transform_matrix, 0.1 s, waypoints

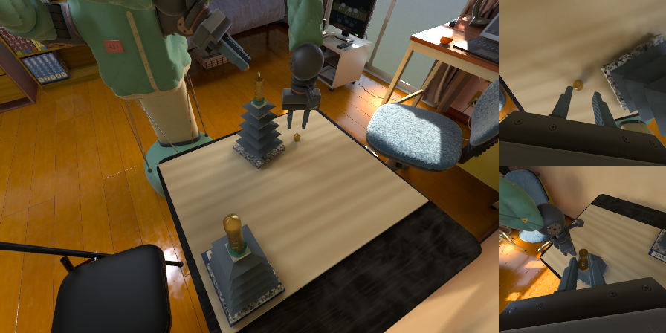R 580 391 1056, 31 67 -67, 91 -42 0, 20. L 581 559 823, 4 -1 -100, -24 -97 0, 37. Camera 1132 310 1319, -63 9 -77, 19 98 -4
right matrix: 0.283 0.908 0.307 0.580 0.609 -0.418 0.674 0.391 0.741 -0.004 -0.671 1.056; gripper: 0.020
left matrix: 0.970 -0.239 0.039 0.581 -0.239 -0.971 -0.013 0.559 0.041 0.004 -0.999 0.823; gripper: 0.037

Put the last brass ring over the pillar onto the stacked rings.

right gripper: 0.016
left matrix: 0.984 -0.179 0.005 0.579 -0.179 -0.984 0.000 0.570 0.005 -0.001 -1.000 0.801
